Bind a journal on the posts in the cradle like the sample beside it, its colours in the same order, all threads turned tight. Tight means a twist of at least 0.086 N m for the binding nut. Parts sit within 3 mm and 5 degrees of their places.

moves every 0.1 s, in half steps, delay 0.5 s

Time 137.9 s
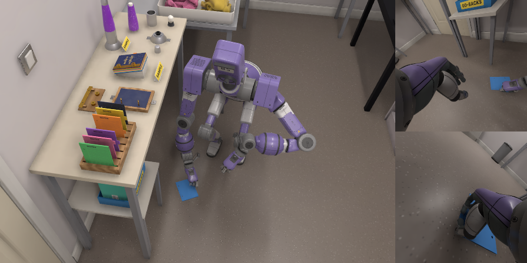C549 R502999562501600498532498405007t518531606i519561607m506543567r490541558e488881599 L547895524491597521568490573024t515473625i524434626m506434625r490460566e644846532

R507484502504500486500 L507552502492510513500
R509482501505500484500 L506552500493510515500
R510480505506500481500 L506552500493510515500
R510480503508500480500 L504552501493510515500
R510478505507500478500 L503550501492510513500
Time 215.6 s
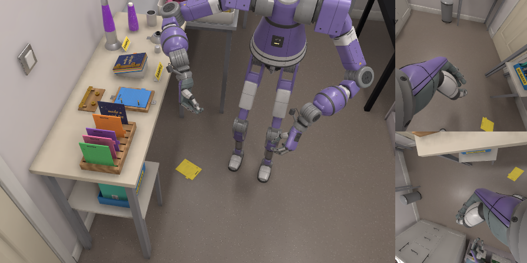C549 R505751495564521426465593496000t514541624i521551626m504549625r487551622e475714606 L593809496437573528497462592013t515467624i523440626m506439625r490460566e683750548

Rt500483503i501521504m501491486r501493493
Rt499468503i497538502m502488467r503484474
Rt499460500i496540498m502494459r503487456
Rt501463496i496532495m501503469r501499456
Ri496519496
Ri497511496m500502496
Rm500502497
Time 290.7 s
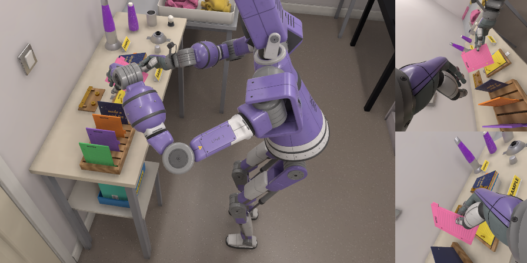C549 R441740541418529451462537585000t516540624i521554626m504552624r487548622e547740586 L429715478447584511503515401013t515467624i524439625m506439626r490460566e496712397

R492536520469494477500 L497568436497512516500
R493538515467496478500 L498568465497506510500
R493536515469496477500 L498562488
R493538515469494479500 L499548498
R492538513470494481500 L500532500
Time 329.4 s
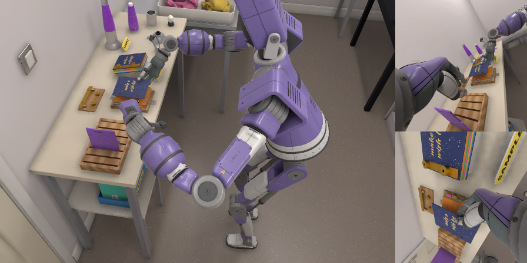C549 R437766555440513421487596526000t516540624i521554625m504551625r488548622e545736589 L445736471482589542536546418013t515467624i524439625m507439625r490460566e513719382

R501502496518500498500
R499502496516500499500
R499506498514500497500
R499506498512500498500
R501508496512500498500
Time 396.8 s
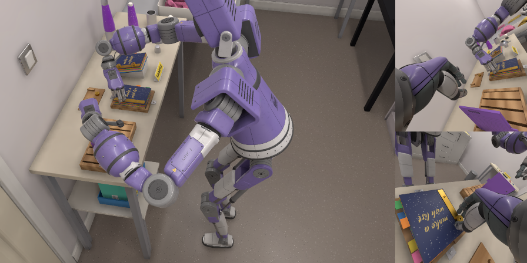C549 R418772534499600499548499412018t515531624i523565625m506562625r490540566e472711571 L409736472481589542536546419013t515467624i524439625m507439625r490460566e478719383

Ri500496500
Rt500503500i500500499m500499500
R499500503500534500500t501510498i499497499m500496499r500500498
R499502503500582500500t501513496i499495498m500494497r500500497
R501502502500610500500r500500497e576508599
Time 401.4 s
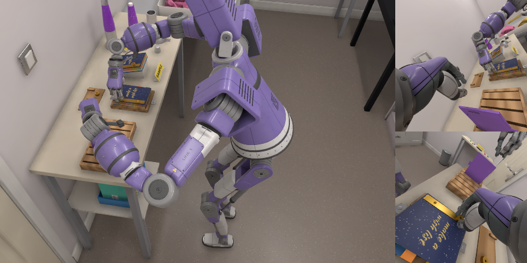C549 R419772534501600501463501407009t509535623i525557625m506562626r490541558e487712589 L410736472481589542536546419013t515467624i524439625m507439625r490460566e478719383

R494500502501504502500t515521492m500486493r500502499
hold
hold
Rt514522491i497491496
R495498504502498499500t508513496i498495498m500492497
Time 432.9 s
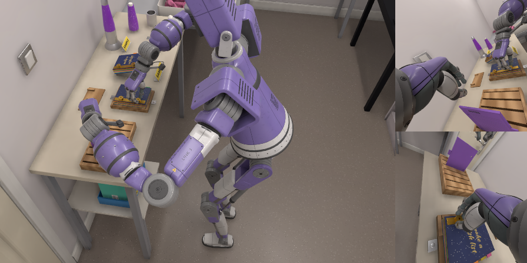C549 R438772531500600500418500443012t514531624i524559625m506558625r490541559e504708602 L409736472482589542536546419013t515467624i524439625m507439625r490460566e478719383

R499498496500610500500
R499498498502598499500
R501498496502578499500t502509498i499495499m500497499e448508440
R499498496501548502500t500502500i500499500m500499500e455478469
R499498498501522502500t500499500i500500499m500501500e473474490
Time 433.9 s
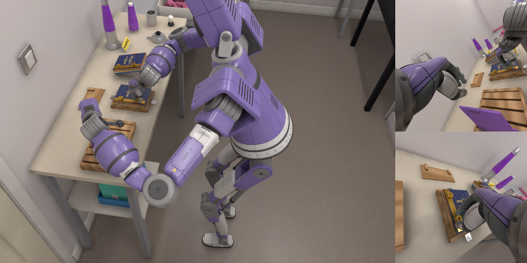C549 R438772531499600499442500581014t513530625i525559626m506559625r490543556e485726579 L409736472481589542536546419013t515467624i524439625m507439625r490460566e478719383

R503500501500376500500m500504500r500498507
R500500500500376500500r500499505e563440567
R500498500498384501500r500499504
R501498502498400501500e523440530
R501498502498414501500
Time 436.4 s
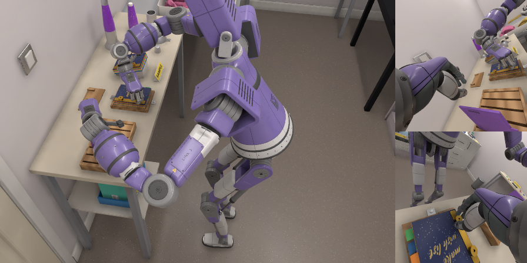C549 R438772530500600500542500409013t515531625i524558626m506560625r490540565e486708591 L409736472482589542536546419013t515467624i524439625m507439625r490460566e478719383

R500500500498580501500e534520512
R500502500499582498500r500501497
R500502500500584500500
R500500500500588500500
R500500500500600500500t505516495r500501499
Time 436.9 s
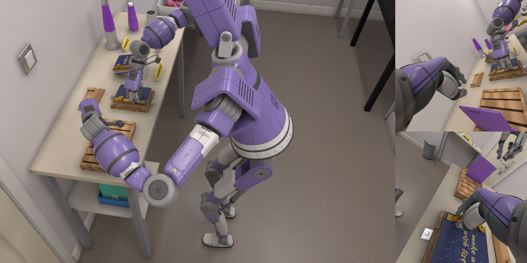C549 R438772531499600500454500411012t514533624i524559626m506560625r490540560e500703602 L410736472482589542536546419013t515467624i524439625m507439625r490460566e478719383

R498502501500614500500
R498500501500620500500
R498500501500618500500i498490496r500501499e437562422
R498500501502608499500
R500500500502598499500e445542420
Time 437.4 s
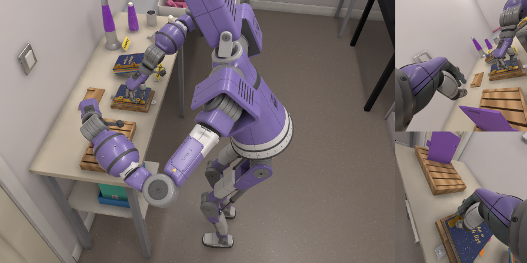C549 R438772531500600500406500467011t514533624i524558626m506560625r490541557e503714600 L409736472482589542536546419013t515467624i524439625m507439625r490460566e478719383

R500500500501578497500t502509498i498495499m500496499e446506440
R500500500503546497500t500501500i499500500m500499500e456480471
R500500500504520499500t500499500i500501500m500501500
Rt500499500i500502500m500501500e490490495
R502500499499480498500t501498500i500502500m500502500
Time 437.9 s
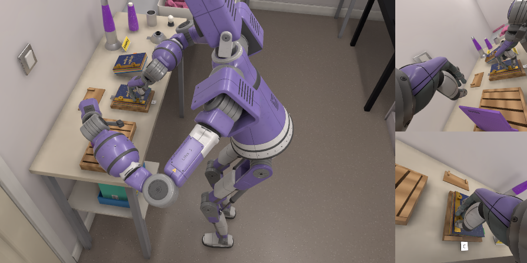C549 R438772531499600498427500568011t515533624i525558626m506560625r490543556e490728582 L409736472482589542536546419013t515467624i524439625m507439625r490460566e478719383

R500500500499432498500t501498500i500502500m500503500
R501502502502396499500t501495499i500507499m500506499r500498504e549450581
R501500502502382499500t500497499i499506499m500506499r500499505
R503500501500378500500t500498500m500502500r500499505
R502500499500376500500r500499506e564440569
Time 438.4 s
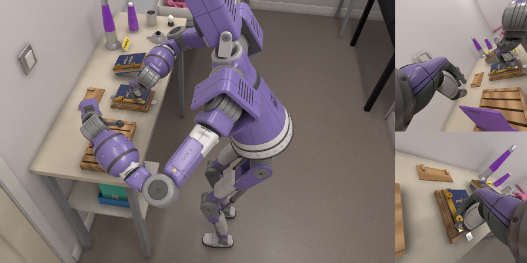C549 R438772530499600500442499581016t514530625i525560626m506562626r490543556e485724579 L409736472481589542536546419013t515467624i524439625m507439625r490460566e478719383

R500498500498386501500
R498498501498404501500r500499504e520442527
R499498503498414501500
R499498503500420500500
R499500503499426498500
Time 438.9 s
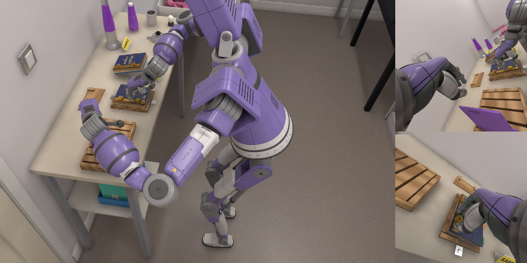C549 R438772531500600501400500499026t515526624i524567625m506568625r490541561e499711599 L409736472482589542536546419013t515467624i524439625m507439625r490460566e478719383

R496498501500430500500
R496498499500430500500
R499498498500422500500e478540480
R501500497497406499500e470558468
R502502499499396498500t500506500i500496500m500495500
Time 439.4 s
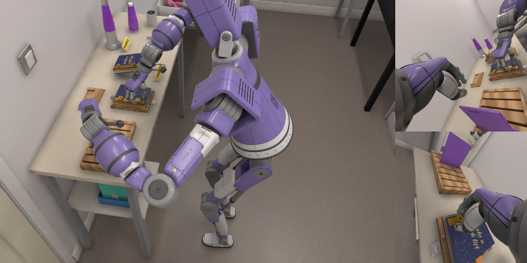C549 R438772531500600501438500422026t515526625i524567625m506567625r490540566e499699602 L410736472482589542536546419013t515467624i524439625m507439625r490460566e478719383

R499498498500388500500
R499500498500404500500t500506500i500496500m500495500
R499500498500444500500t500501500i500495500m500495500
R500498500m500495500
Ri500495500m500495500
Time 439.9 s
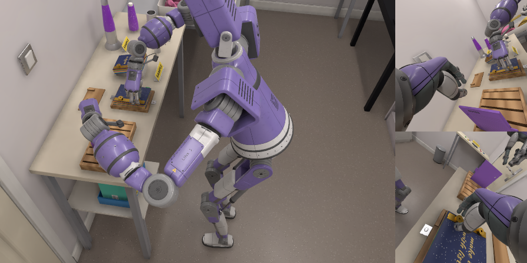C549 R438772531500600500509500400024t515527625i524566625m506566625r490540566e491706595 L410736472481589542536546419013t515467624i524439625m507439625r490460566e478719383

Rt500505499i500499500m500499500
R500502500502522499500t501511497i499498499m500497498r500500499
R501502502500566500500t501516495i499496498m500494496r500500497e542492543
R501502502500600500500t502517495i499494498
R501500502500610500500r500500497
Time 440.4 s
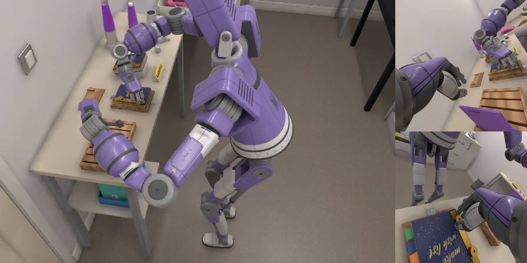C549 R438772530500600499551500414015t515529625i524560626m506559626r490540566e483708587 L410736472481589542536546419013t515467624i524439625m507439625r490460566e478719383

R503500501500606500500t502514496i499493498m499493497r500500497
R502500499498596501500m499492497
R502502499498586501500r500500497
R502500499498580501500e532518512
R502500499500582500500r500501497
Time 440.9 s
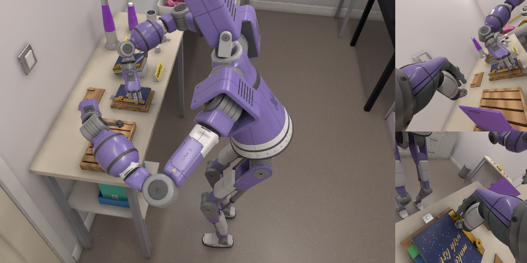C549 R438772531500600501503501400012t515532624i524560625m506559625r490540563e494706597 L410736472482589542536546419013t515467624i524439625m507439625r490460566e478719383

R502502499501582502500
R499500498501588502500
R499500498501602502500r500501499
R497500499501612502500
R497500499501620502500e444564435
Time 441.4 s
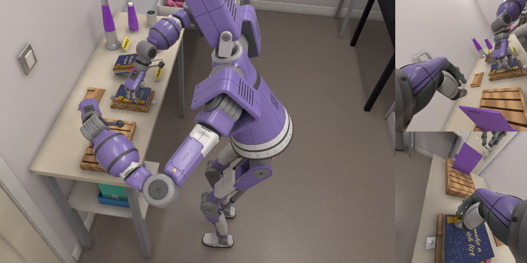C549 R438772531500600500430500429011t515533624i524559625m506559625r490540559e503707602 L409736472482589542536546419013t515467624i524439625m507439625r490460566e478719383

R498500501500618500500r500501499
R498500501500606500500
R500500500502596499500e446538423
R499500498502574499500t501507498i499497499m500496498e446498447
R498500501502542499500t499500500i500499500m500499500e459478474
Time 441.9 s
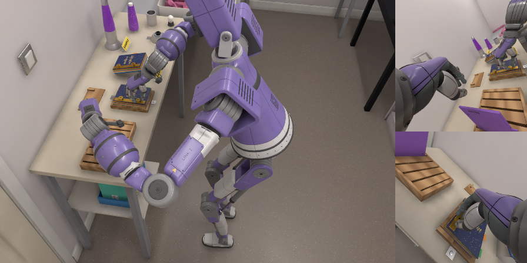C549 R438772531500600499402500521011t515533624i524559625m506559625r490542557e498721593 L410736472481589542536546419013t515467624i524439625m507439625r490460566e478719383

R498498501503516501500t500499500i500501500m500501500
R500500500t501499500i500502500m500502500
R500500500502474499500t501499500i500503500m500502500e505482520
R500500500501428497500t501498500i500503500m500503500
R501500502500394500500t500496500i500505500m500507500r500498504
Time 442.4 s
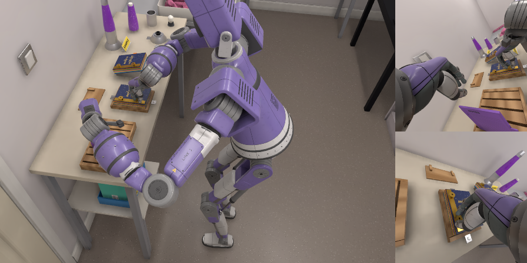C549 R438772531499600499440501580012t515532624i524559625m505559625r490543556e485726579 L409736472481589542536546419013t515467624i524439625m507439625r490460566e478719383

R501500502500380500500r500499505e566442587
R500500500500376500500m501503500r500499505
R500498500500376500500i499501500r500499506
R502500499498388501500e543440545
R499498503498404501500
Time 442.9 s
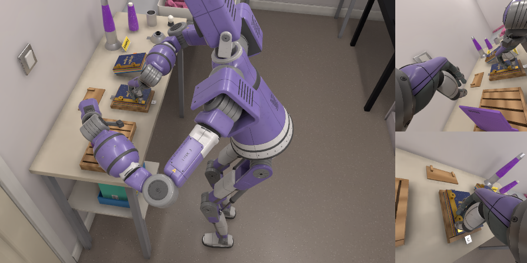C549 R438772530500600500420500560019t515529625i524563625m505563626r490543556e489720588 L409736472482589542536546419013t515467624i524439625m507439625r490460566e478719383

R498498501498416501500r500500501
R498500501498422501500t500501500r500500501e488458502
R498498501498426501500
R496498501500430500500
R498500501500430500500e478510486
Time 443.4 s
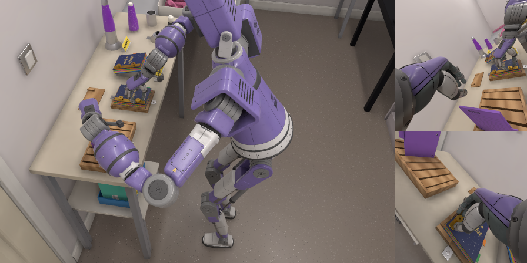C549 R438772530500600501409500459026t515526625i524567625m506567626r490540565e502705602 L410736472481589542536546419013t515467624i524439625m507439625r490460566e478719383

R497498499500420500500e478544478
R501500497500406500500e465556466
R502500499500396500500t500506500i500495500m500494500
R500500500500386500500
R499498498500406500500t500506500i500495500m500494500
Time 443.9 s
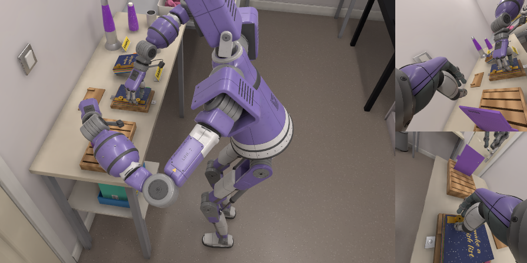C549 R438772531499600501454500411025t515527625i523567625m506567626r490540566e497699601 L410736472482589542536546419013t515467624i524439625m507439625r490460566e478719383

R499498498500450500500t500501500i500495500m500494500
Rt500501499i500494500m500494500
R501500502502498499500t500504499i500498499m500499499
R501502502t501510498i499497499m500497498r500500499
Rt501516496i499495498m499495497r500500497
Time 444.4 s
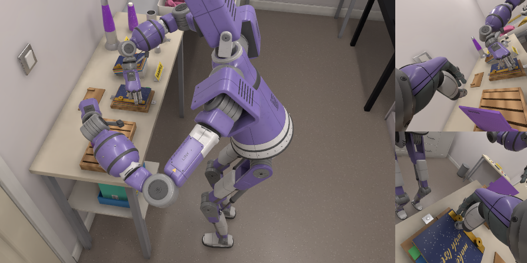C549 R438772531499600499540500408016t515531625i523562626m506562626r490540566e484708588 L409736472481589542536546419013t515467624i524439625m507439625r490460566e478719383

Rt502518494i499492497m499493496
R502500499500508500500t502517495r500500497
R502502499500548500500t502516495m500493497r500500497e532492531
R500502500500590500500m500494498
R501502502500608500500r500500497
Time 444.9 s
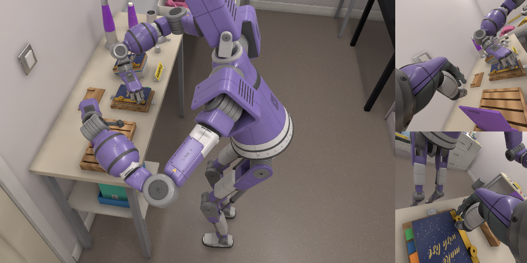C549 R438772531500600499551500414013t515532625i524561626m507559626r490540565e483708587 L409736472481589542536546419013t515467624i524439625m507439625r490460566e478719383

R501502502500608500500
R500502500500598500500t503516495i498492497r500501497e552478539
R502502499498588501500
R502502499498582501500e536512517
R502504499498582501500r500501499
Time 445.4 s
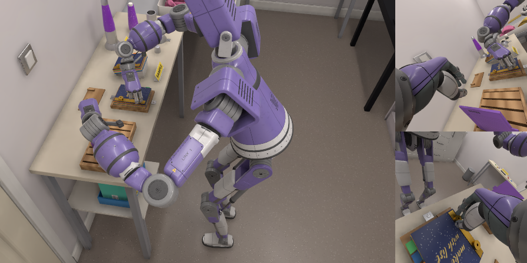C549 R438772531500600500511500401011t514533625i524560625m506558625r490540561e493707596 L409736472481589542536546419013t515467624i524439625m507439625r490460566e478719383

R501504497498582501500
R501502497500584500500
R501502497500596500500r500501499
R499502498501610502500
R499502498499618503500
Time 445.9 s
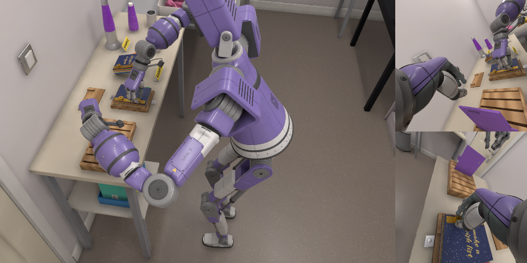C549 R438772531500600500428500430011t514533625i524560625m506558625r490541557e503706602 L410736472482589542536546419013t515467624i524439625m507439625r490460566e478719383

R499502498499620503500
R499502498500612500500e438558418
R497502499502600499500
R497502497502584499500t503511497i499494499m500496499e446514434
R499502498502556499500t501503499i500499500m500499500e455488461
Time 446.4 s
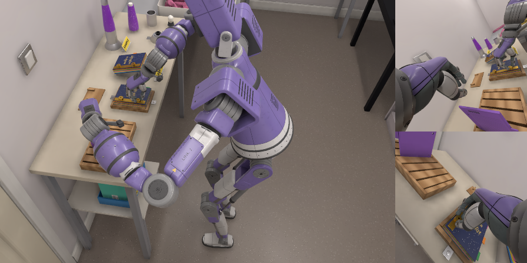C549 R438772531500600500400500501011t514533625i524560625m506558625r490543556e499719595 L410736472482589542536546419013t515467624i524439625m507439625r490460566e478719383

R497502499502526499500t500499500i500501500m500501500e472478486
R498504501500510500500t500499500i500502500
R499502498500492500500t501499500i500502500m500502500
R499502498500446500500t501498500i500503500m500503500
R498500501500404500500t501495500i500505500m500507500r500499502e540452575
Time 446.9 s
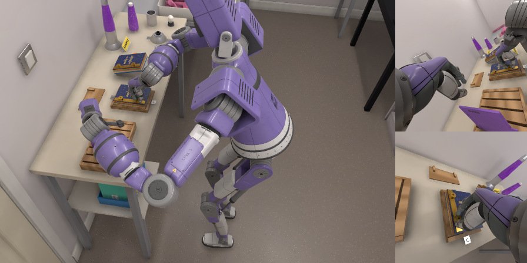C549 R438771531499600499438500578011t514533625i524560625m506558625r490543556e486726579 L410735472481589542536546419013t515467624i524439625m507439625r490460566e478719383

R501500502500382500500m500507499r500499505
R503500501500378500500t501498500m500504500r500497506e566438583
R500500500500376500500r500498506
R500500500498380501500i499500500m500499500r500499505
R500498500498398501500e528442533
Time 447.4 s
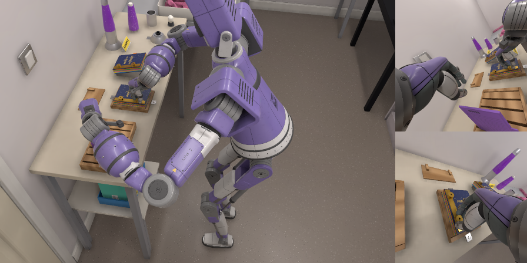C549 R438772530500600500425500566018t514529625i524563625m506562626r490543556e488721586 L409736471482589542536546419013t515467624i524439625m507439625r490460566e478719383

R499498503498412501500
R499498503498422501500r500500501
R498500501498426501500
R496498501498428501500
R496500501500430500500
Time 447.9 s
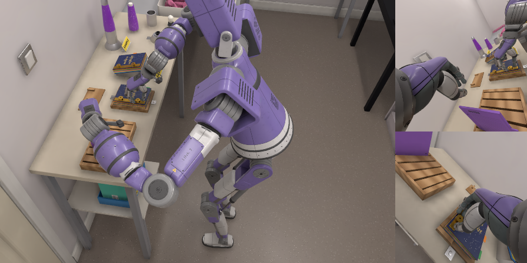C549 R438772530500600501406501465026t515526625i524567626m506567625r490540565e501706601 L410736472481589542536546419013t515467624i524439625m507439625r490460566e478719383

R498500501500422500500e475526481
R501500497500410500500e471552470
R501500497500400500500t500505500i500496500m500497500
R499500498500390500500t500506500i500495500m500495500
R501502497500394500500t500506500i500495500
